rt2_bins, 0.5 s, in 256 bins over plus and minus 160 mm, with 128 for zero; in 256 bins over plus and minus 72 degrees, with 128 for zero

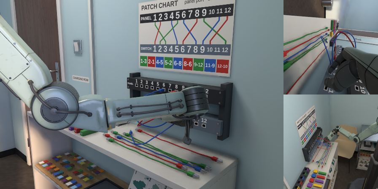R 451 570 125, 16 83 -54, -98 21 2, 8, tips 19 36 149, 21 76 150, 8 53 89, -13 48 80. Base. Camera 698 -254 411, -45 87 -20, 89 45 0

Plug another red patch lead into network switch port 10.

0 176 135 57 128 133 82 236 128 128 128 128 128 128 128 128 128 128 128 128 128 128 128
